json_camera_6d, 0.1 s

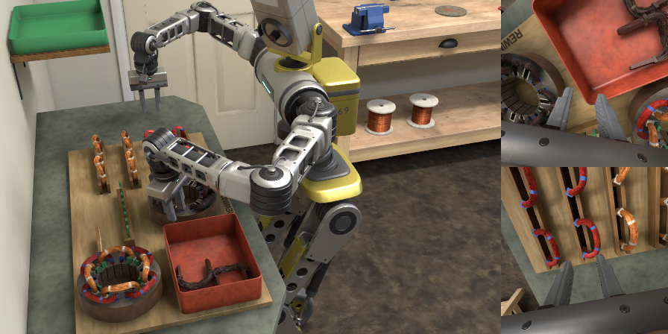R -308 -184 1865, 1 84 55, -96 15 -22, 32. L -182 106 1475, 9 74 66, -44 63 -64, 32. Base. Camera 1028, -1 -84 -54
{"right": {"position": [-0.308, -0.184, 1.865], "rotation": [0.268, 0.524, -0.808, -0.963, 0.155, -0.219], "gripper": 0.032}, "left": {"position": [-0.182, 0.106, 1.475], "rotation": [0.892, 0.232, -0.387, -0.442, 0.627, -0.642], "gripper": 0.032}, "base": [0.000, 0.000, 0.000]}

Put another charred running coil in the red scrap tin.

{"right": {"position": [-0.307, -0.184, 1.866], "rotation": [0.268, 0.523, -0.809, -0.963, 0.155, -0.219], "gripper": 0.032}, "left": {"position": [-0.209, 0.076, 1.521], "rotation": [0.709, 0.376, -0.596, -0.695, 0.517, -0.500], "gripper": 0.032}, "base": [0.000, 0.000, 0.000]}
